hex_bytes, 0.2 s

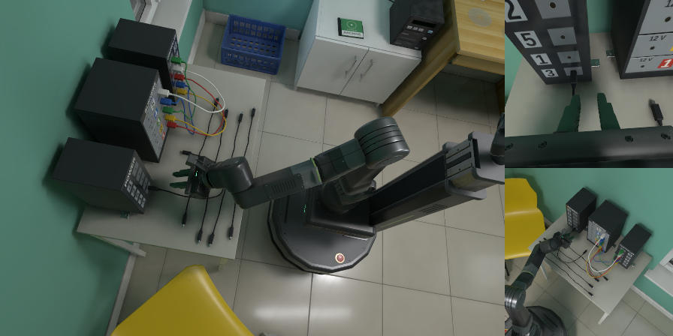R -127 894 301, -76 64 11, 14 0 99, 24. Base. Camera 1754, 11 93 36, 99 -11 0

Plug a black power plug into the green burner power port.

7279F47367E87FF810C8F800800800
